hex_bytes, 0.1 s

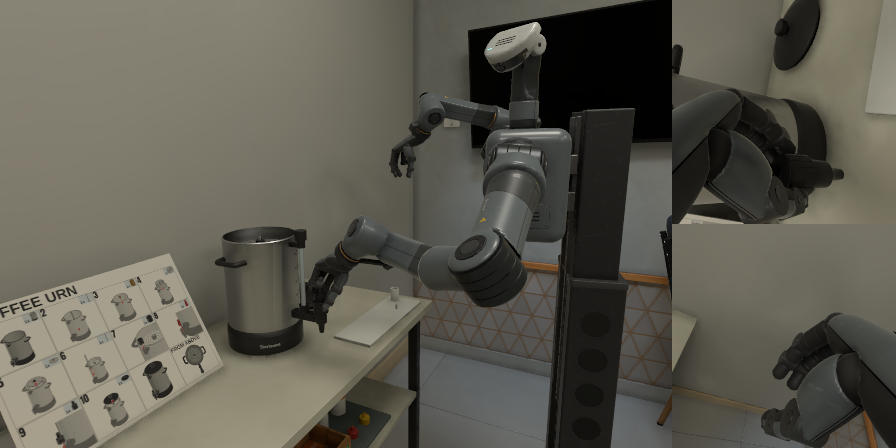R 223 142 1512, 0 100 1, -66 -1 75, 30, tips 16 23 124, 26 70 125, 6 70 125, -13 40 66. L -47 403 1025, -42 89 -16, 36 0 -93, 32, tips 17 -21 124, 26 -69 125, 6 -69 125, -13 -40 67. Base. Camera 539, -1 20 98, 100 3 0

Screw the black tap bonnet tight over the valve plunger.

800800800800800800AE180080080080080080080080080080080080080F8018098DD8099CFD438007F37F980080D7FB800800800800800800800800800
